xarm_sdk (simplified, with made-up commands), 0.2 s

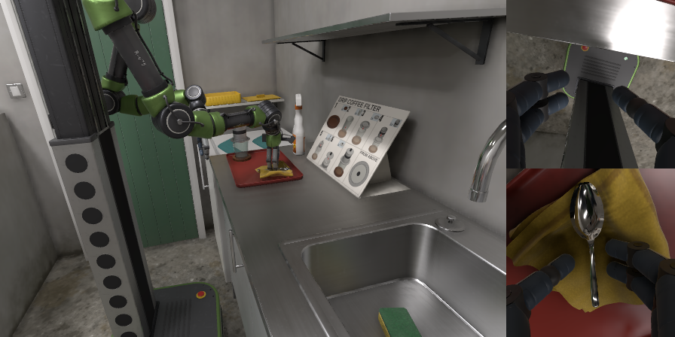R 533 38 29, 0 0 -100, -42 -91 1, 28, tips 0 -23 146, 12 22 147, -12 22 146. L 263 131 83, 0 0 -100, 17 -99 0, 40, tips 0 29 146, 12 -28 147, -12 -28 147. Base. Camera 306 -1042 453, 12 92 -36, 99 -15 -6
right.set_servo_cartesian([533.3, 38.2, 28.8, 179.7, 0.2, -24.9])
right.set_gripper_position(191)
right.move_thumb(0.0, -23.4, 145.6)
right.move_index(11.5, 21.9, 146.5)
right.move_middle(-11.5, 21.9, 146.5)
left.set_servo_cartesian([263.4, 130.6, 82.8, 179.9, 0.1, 9.9])
left.set_gripper_position(268)
left.move_thumb(0.0, 29.0, 145.6)
left.move_index(11.5, -27.7, 146.6)
left.move_middle(-11.5, -28.1, 146.6)
base.move(0.0, 0.0, 0.0)

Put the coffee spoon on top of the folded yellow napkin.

right.set_servo_cartesian([533.6, 37.4, 48.6, 179.7, 0.2, -24.9])
right.set_gripper_position(190)
right.move_thumb(0.0, -23.6, 145.6)
right.move_index(11.5, 21.6, 147.0)
right.move_middle(-11.5, 22.3, 147.0)
left.set_servo_cartesian([263.3, 130.7, 82.9, 179.9, 0.1, 9.9])
left.set_gripper_position(269)
left.move_thumb(0.0, 29.0, 145.5)
left.move_index(11.5, -27.8, 146.6)
left.move_middle(-11.5, -28.2, 146.5)
base.move(0.0, 0.2, 0.0)
